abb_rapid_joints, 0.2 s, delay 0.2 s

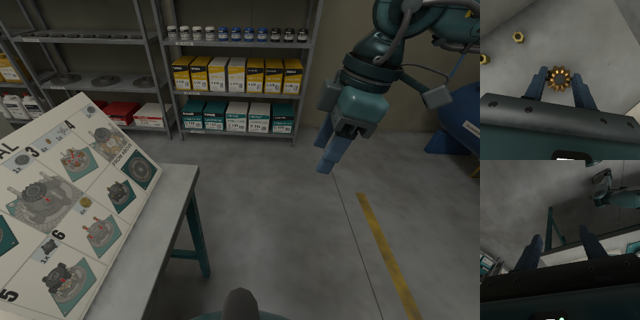R joints 123 46 -102 111 -62 83 -14, 400 -141 254, 3 17 -98, -98 21 1, 62. L joints 103 77 -122 75 -102 49 -137, 506 622 52, 40 28 -87, 59 -81 1, 42. Torso joints 358. Base. Camera 114 1 475, 77 0 -64, 0 -100 0
T_ROB_R: MoveAbsJ [122.9,45.7,-102.2,111.2,-61.7,83.4,-14.3], vmax, fine, tool0;
T_ROB_R: g_MoveTo 61.6;
T_ROB_L: MoveAbsJ [103.0,76.5,-121.7,75.0,-101.5,48.9,-137.2], vmax, fine, tool0;
T_ROB_L: g_MoveTo 41.7;
Set_torso [357.5];
Set_base [0.0,0.0,0.0];

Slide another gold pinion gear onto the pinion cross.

T_ROB_R: MoveAbsJ [109.2,48.0,-94.0,109.4,-51.6,66.0,-40.0], vmax, fine, tool0;
T_ROB_L: MoveAbsJ [113.4,80.0,-113.9,82.4,-97.1,63.3,-141.4], vmax, fine, tool0;
T_ROB_L: g_MoveTo 32.3;
Set_base [-0.1,-0.1,0.0];
